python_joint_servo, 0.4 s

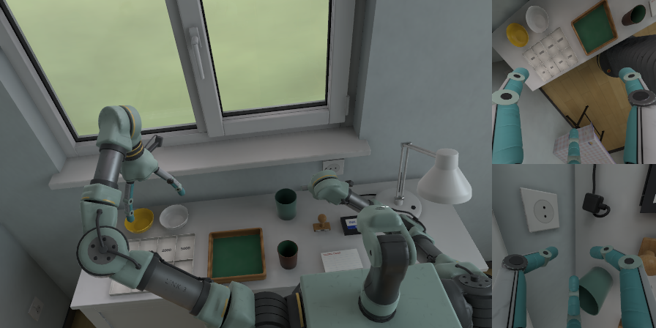R joints 57 4 -53 96 61 -131 -47, 623 -2 137, 66 -5 -75, -63 51 -58, 57, tips 0 -37 147, 32 18 146, -32 18 146. L joints 163 58 -138 79 -124 151 -141, 376 496 450, 0 0 -100, 0 -100 0, 142, tips 0 82 147, 71 -41 147, -71 -41 147. Torso joints 346. Camera -300 188 1158, 73 5 -68, -4 -99 -11
right.servo_j([0.991, 0.064, -0.921, 1.670, 1.058, -2.283, -0.827])
right.gripper.move(0.057)
right.move_thumb(0.000, -0.037, 0.147)
right.move_index(0.032, 0.018, 0.146)
right.move_middle(-0.032, 0.018, 0.146)
left.servo_j([2.845, 1.019, -2.416, 1.387, -2.172, 2.637, -2.460])
left.gripper.move(0.142)
left.move_thumb(0.000, 0.082, 0.147)
left.move_index(0.071, -0.041, 0.147)
left.move_middle(-0.071, -0.041, 0.147)
torso.move(0.346)

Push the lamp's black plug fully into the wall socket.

right.servo_j([1.028, 0.186, -0.791, 1.530, 1.427, -2.314, -1.091])
right.move_index(0.032, 0.019, 0.146)
left.servo_j([2.847, 1.020, -2.418, 1.387, -2.173, 2.638, -2.462])
